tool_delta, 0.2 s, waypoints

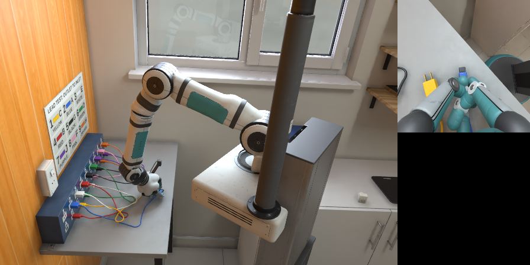R -129 926 1129, 39 78 49, 7 51 -86, 17, tips 0 24 108, -23 9 81, 9 14 146, 4 -7 129, -17 -4 145. Base. Camera 944, 3 48 88, 100 -5 0

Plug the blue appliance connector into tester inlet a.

R500500500500500500508t500505493i503498512m501499501r505496493l502499503 B500500500
